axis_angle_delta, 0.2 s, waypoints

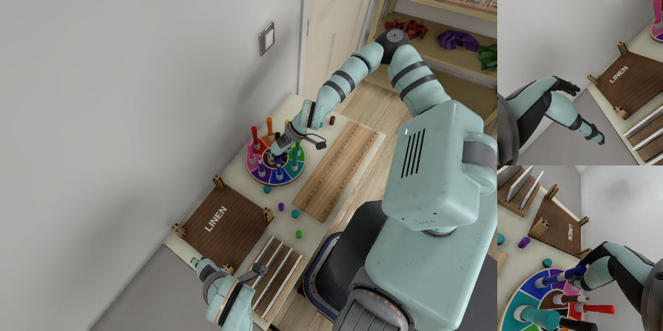R 481 -64 906, 11 -4 -99, 50 86 2, 6, tips 13 27 104, 13 54 105, 6 37 55. L 397 329 1005, 0 0 -100, -100 0 0, 81, tips 13 10 103, 18 -89 104, 3 -90 105. Base. Camera 223 294 1684, 37 -32 -87, -80 -59 -12

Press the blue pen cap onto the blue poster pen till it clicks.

right position: 0.0 -0.3 -1.4; rotation: 0.92 0.38 0.07 1.4; gripper: 0.0; thumb: 0.3 1.1 -0.3; index: 0.2 -1.1 -0.3; middle: 0.0 0.0 -0.1
left position: 0.0 -0.1 0.0; rotation: 0.99 0.15 0.00 0.1
base: 0.0 0.0 0.0
